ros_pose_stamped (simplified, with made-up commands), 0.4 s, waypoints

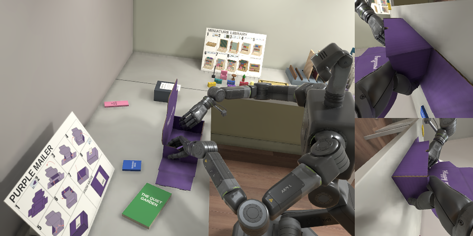R 622 -79 810, 67 14 -73, -9 99 10, 9, tips 19 40 125, 21 63 124, 4 66 124, -13 64 122, -27 66 109. L 618 151 803, 76 14 -63, -13 99 6, 0, tips 15 -36 123, 21 -49 125, 4 -48 123, -13 -48 121, -28 -49 109. Base. Camera 367 1104 1658, 20 -81 -56, -95 -30 9
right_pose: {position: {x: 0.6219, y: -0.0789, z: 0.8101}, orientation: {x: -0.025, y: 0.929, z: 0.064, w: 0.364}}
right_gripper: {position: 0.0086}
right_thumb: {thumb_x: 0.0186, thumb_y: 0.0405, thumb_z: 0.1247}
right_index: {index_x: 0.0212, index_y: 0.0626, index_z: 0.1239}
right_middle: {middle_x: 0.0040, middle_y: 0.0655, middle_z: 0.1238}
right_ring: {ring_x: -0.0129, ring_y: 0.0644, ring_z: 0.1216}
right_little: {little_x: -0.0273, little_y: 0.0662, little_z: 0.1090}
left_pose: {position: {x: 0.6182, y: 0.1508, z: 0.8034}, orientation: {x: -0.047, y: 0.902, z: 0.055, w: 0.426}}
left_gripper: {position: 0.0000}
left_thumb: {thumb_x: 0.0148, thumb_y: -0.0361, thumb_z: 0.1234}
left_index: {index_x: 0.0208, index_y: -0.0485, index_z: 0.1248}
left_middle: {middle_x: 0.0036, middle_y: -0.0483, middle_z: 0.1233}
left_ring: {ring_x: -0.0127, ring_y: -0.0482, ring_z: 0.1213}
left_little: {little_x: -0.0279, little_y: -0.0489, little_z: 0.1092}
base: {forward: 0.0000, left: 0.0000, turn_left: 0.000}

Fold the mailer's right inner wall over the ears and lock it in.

right_pose: {position: {x: 0.6219, y: -0.0789, z: 0.8101}, orientation: {x: -0.062, y: 0.931, z: 0.026, w: 0.358}}
right_gripper: {position: 0.0000}
right_thumb: {thumb_x: 0.0156, thumb_y: 0.0510, thumb_z: 0.1217}
right_index: {index_x: 0.0212, index_y: 0.0646, index_z: 0.1244}
right_middle: {middle_x: 0.0040, middle_y: 0.0664, middle_z: 0.1248}
right_ring: {ring_x: -0.0129, ring_y: 0.0633, ring_z: 0.1216}
right_little: {little_x: -0.0271, little_y: 0.0656, little_z: 0.1089}
left_pose: {position: {x: 0.6182, y: 0.1508, z: 0.7954}, orientation: {x: -0.046, y: 0.901, z: 0.056, w: 0.427}}
left_thumb: {thumb_x: 0.0194, thumb_y: -0.0584, thumb_z: 0.1144}
left_index: {index_x: 0.0188, index_y: -0.0299, index_z: 0.1150}
left_middle: {middle_x: 0.0049, middle_y: -0.0434, middle_z: 0.1207}
left_ring: {ring_x: -0.0125, ring_y: -0.0471, ring_z: 0.1208}
left_little: {little_x: -0.0279, little_y: -0.0495, little_z: 0.1092}
base: {forward: 0.0001, left: -0.0001, turn_left: -0.001}
